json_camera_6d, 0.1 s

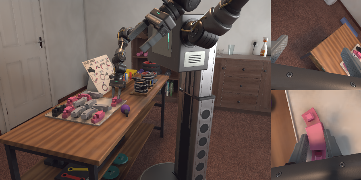R -140 51 1585, -14 99 -8, -94 -11 33, 33. L 8 -158 727, -74 67 10, -33 -48 81, 110. Base. Camera 597, 0 -95 -31
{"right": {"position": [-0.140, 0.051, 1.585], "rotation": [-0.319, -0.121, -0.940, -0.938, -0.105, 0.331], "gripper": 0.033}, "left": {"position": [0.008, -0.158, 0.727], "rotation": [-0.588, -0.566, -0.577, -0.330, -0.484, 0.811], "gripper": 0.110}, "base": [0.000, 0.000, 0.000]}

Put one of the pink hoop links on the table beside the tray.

{"right": {"position": [-0.140, 0.024, 1.575], "rotation": [-0.319, -0.121, -0.940, -0.937, -0.107, 0.332], "gripper": 0.001}, "left": {"position": [0.008, -0.158, 0.727], "rotation": [-0.588, -0.567, -0.577, -0.329, -0.484, 0.810], "gripper": 0.110}, "base": [0.000, 0.000, 0.000]}
